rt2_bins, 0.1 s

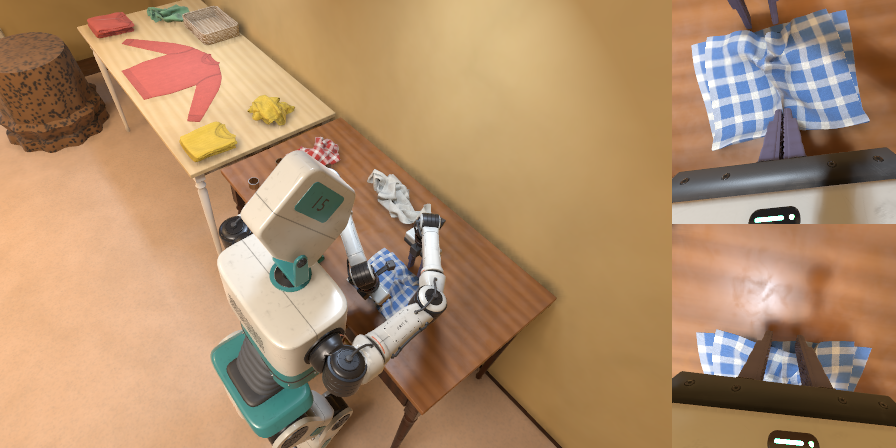R 578 -14 806, 1 0 -100, -1 -100 0, 38. L 392 -30 819, 41 1 -91, -1 -100 -1, 2. Base. Camera -229 -516 2118, 41 49 -77, 79 -61 3

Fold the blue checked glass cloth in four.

0 127 128 127 128 131 128 179 128 128 128 128 128 128 245 128 128 128
